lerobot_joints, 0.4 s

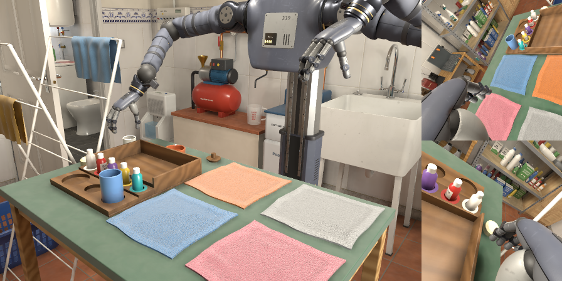R joints 8 83 -42 111 29 -41 70, 445 -451 126, 1 0 -100, 96 -26 1, 77, tips 15 1 124, 21 92 125, 4 93 126, -13 93 122, -27 91 109. L joints 4 77 15 136 91 -76 5, 379 280 382, 0 0 -100, -77 64 0, 96, tips 15 12 123, 21 -106 124, 4 -106 125, -13 -107 122, -28 -104 102. Torso joints 872. Base. Camera 1237 634 507, -73 -61 -32, -64 77 -1
{"right_j1.pos": 8.5, "right_j2.pos": 83.0, "right_j3.pos": -41.9, "right_j4.pos": 110.6, "right_j5.pos": 29.5, "right_j6.pos": -40.7, "right_j7.pos": 70.4, "right_grip.pos": 80, "right_thumb_x.pos": 14.9, "right_thumb_y.pos": 0.7, "right_thumb_z.pos": 124.5, "right_index_x.pos": 21.0, "right_index_y.pos": 92.3, "right_index_z.pos": 125.3, "right_middle_x.pos": 3.9, "right_middle_y.pos": 92.6, "right_middle_z.pos": 125.5, "right_ring_x.pos": -12.8, "right_ring_y.pos": 92.6, "right_ring_z.pos": 121.9, "right_little_x.pos": -26.9, "right_little_y.pos": 90.8, "right_little_z.pos": 108.6, "left_j1.pos": 4.1, "left_j2.pos": 77.4, "left_j3.pos": 15.2, "left_j4.pos": 135.6, "left_j5.pos": 91.5, "left_j6.pos": -75.6, "left_j7.pos": 5.1, "left_grip.pos": 100, "left_thumb_x.pos": 15.0, "left_thumb_y.pos": 12.0, "left_thumb_z.pos": 123.1, "left_index_x.pos": 21.1, "left_index_y.pos": -105.7, "left_index_z.pos": 124.2, "left_middle_x.pos": 4.0, "left_middle_y.pos": -106.2, "left_middle_z.pos": 125.3, "left_ring_x.pos": -12.6, "left_ring_y.pos": -106.9, "left_ring_z.pos": 121.5, "left_little_x.pos": -28.1, "left_little_y.pos": -104.4, "left_little_z.pos": 102.2, "t1.pos": 872.1, "forward.pos": 0.0, "left.pos": 0.0, "turn_left.pos": 0.0}

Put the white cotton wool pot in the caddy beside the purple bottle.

{"right_j1.pos": 0.6, "right_j2.pos": 90.1, "right_j3.pos": -45.4, "right_j4.pos": 108.1, "right_j5.pos": 19.1, "right_j6.pos": -29.9, "right_j7.pos": 85.8, "right_grip.pos": 79, "right_thumb_x.pos": 15.4, "right_thumb_y.pos": 1.3, "right_thumb_z.pos": 124.4, "right_index_x.pos": 20.9, "right_index_y.pos": 91.9, "right_index_z.pos": 125.2, "right_middle_x.pos": 4.0, "right_middle_y.pos": 92.8, "right_middle_z.pos": 125.6, "right_ring_x.pos": -12.7, "right_ring_y.pos": 92.8, "right_ring_z.pos": 121.9, "right_little_x.pos": -27.8, "right_little_y.pos": 94.2, "right_little_z.pos": 106.9, "left_j1.pos": 4.1, "left_j2.pos": 77.4, "left_j3.pos": 15.2, "left_j4.pos": 135.7, "left_j5.pos": 91.5, "left_j6.pos": -75.6, "left_j7.pos": 5.1, "left_grip.pos": 100, "left_thumb_x.pos": 15.0, "left_thumb_y.pos": 12.0, "left_thumb_z.pos": 123.1, "left_index_x.pos": 21.1, "left_index_y.pos": -105.7, "left_index_z.pos": 124.2, "left_middle_x.pos": 3.9, "left_middle_y.pos": -106.2, "left_middle_z.pos": 125.3, "left_ring_x.pos": -12.6, "left_ring_y.pos": -106.9, "left_ring_z.pos": 121.5, "left_little_x.pos": -28.2, "left_little_y.pos": -104.4, "left_little_z.pos": 102.2, "t1.pos": 872.1, "forward.pos": 0.0, "left.pos": 0.0, "turn_left.pos": 0.0}
